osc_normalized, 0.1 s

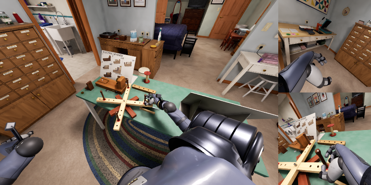R 470 -360 104, 63 53 -57, 65 -76 0, 15, tips 17 26 107, 18 68 108, 6 43 74, -10 40 65, -21 39 58. L 618 339 159, 82 0 -57, 0 -100 0, 49, tips 15 -15 124, 24 -78 126, 6 -78 125, -10 -40 66, -21 -39 59. Base. Head -36 45. Camera 117 -47 662, 57 -42 -71, -59 -81 0

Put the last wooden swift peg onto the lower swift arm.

[-0.047, -0.048, 0.062, 0.000, 0.000, 0.000, 0.69, 0.000, 0.000, 0.000, 0.000, 0.000, 0.000, 0.000, 0.000, 0.000, 0.000, 0.000, 0.000, 0.000, 0.001, 0.007, 0.000, 0.000, 0.000, 0.000, 0.000, 0.000, -0.01, 0.000, 0.000, 0.000, 0.000, 0.000, 0.000, 0.000, 0.000, 0.000, 0.000, 0.000, 0.000, 0.000, 0.000, 0.000, 0.000, 0.000, 0.000, 0.000, 0.000]
